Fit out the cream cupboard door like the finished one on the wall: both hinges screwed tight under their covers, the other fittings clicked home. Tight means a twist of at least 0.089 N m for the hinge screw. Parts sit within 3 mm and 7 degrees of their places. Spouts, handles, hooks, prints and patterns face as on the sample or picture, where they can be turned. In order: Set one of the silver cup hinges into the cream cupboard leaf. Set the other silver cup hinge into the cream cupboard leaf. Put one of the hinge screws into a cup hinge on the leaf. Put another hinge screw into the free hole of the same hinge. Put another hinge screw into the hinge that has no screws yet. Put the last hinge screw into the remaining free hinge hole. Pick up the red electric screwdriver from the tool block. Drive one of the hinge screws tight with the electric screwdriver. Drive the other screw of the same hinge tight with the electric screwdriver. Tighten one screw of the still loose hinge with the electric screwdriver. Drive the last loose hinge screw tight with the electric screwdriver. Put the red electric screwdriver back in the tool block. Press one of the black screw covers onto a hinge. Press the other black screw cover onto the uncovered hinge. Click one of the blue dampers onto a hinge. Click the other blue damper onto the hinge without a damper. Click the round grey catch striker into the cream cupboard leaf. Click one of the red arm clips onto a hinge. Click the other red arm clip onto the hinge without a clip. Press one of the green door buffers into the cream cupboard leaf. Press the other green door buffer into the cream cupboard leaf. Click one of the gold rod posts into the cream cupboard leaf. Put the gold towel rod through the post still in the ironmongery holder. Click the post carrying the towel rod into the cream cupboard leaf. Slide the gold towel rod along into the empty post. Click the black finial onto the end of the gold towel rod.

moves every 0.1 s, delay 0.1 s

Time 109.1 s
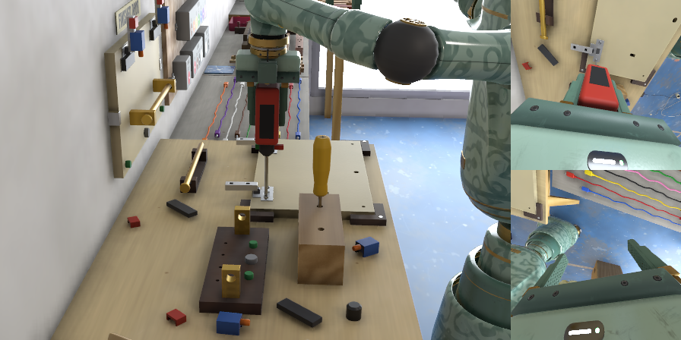C522 R554580708500600500456500590110e612554741 L506604564500600501600500494042e554559509

hold
L500506499
hold
hold
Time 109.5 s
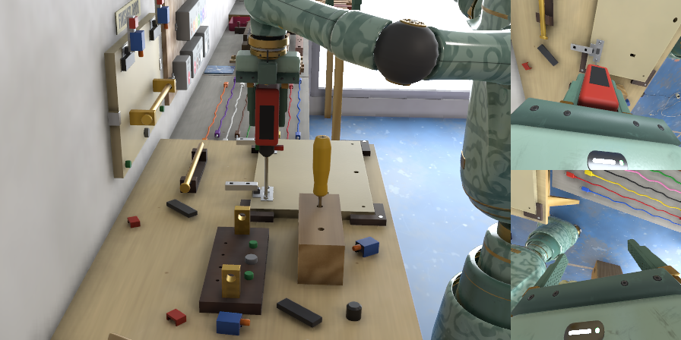C522 R554580708500600500456500590110e612554741 L506605564500600501600500494042e554559509

hold
L501505500
L501505500
hold
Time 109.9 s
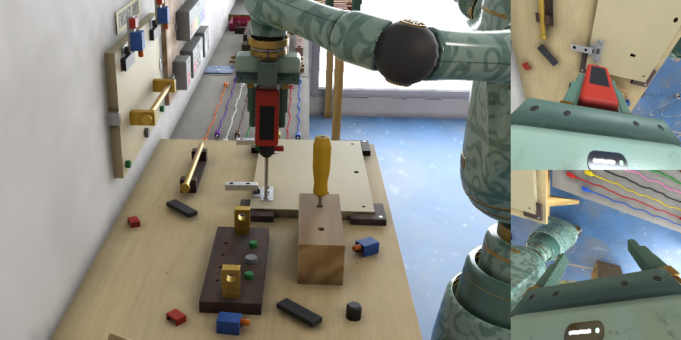C522 R554580708500600500456500590110e612554741 L506605564500600501600500494042e554559509

L500505499
hold
hold
hold
L500506500
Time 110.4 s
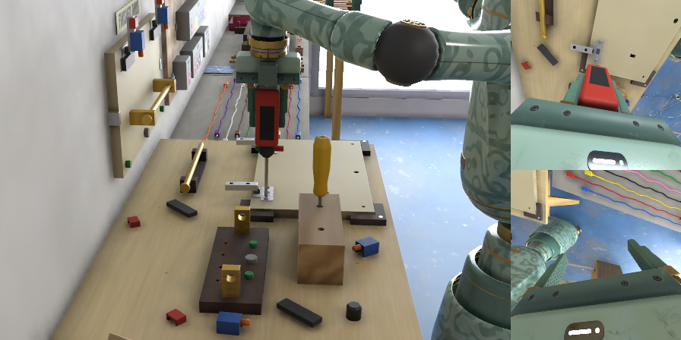C522 R554580708500600500456500590110e612554741 L506605564500600501600500495042e555559509

hold
hold
hold
hold
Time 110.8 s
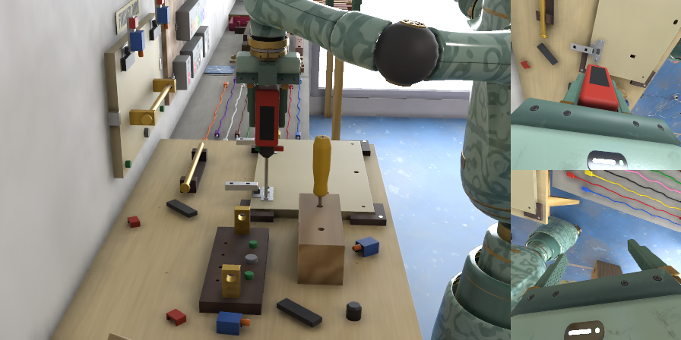C522 R554580708500600500456500590110e612554741 L506605564500600501600500496042e554559509

hold
L501507500
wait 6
L500506499500501499500
L500505500500500499500
L500502500500498499500
L500500500500497499500
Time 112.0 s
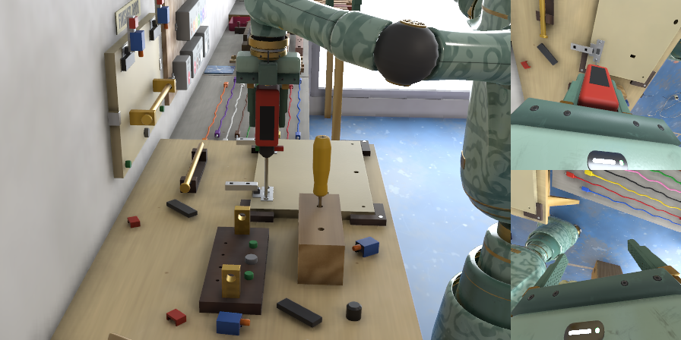C522 R554580708500600500456500590110e612554741 L506605564500600501600500496042e554559509

L501498499500497500500
L501495500500498500500
L501491500
L501489500
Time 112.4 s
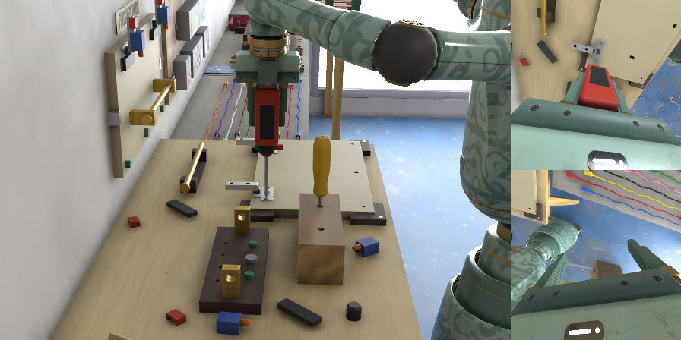C522 R553580708500600500456500590110e612554741 L506604564501600501600499500042e554559509

L501489500
L501490500
hold
hold
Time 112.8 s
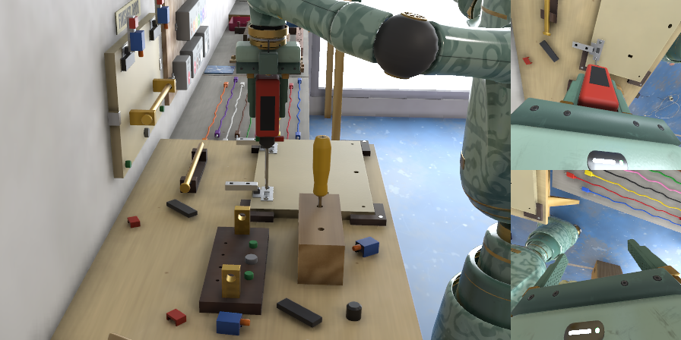C522 R553580708500600500456500590110e612553741 L506600564500600501600500500042e555557510

L500499500
hold
L501498499
L500498496
